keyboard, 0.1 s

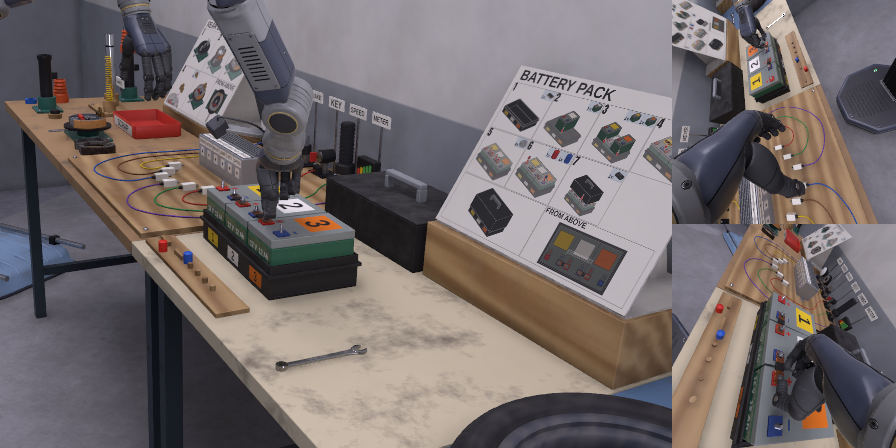R -90 423 1255, 0 100 0, -16 0 99, 7, tips 17 31 107, 18 63 108, 6 43 74, -10 40 66, -21 39 59. L -394 283 1647, -19 97 18, -69 -26 67, 85, tips 15 3 124, 21 -97 125, 4 -97 125, -12 -98 122, -27 -94 107. Base. Camera 534, 2 32 95, 100 -6 0

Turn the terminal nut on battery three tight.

R> s1 q11
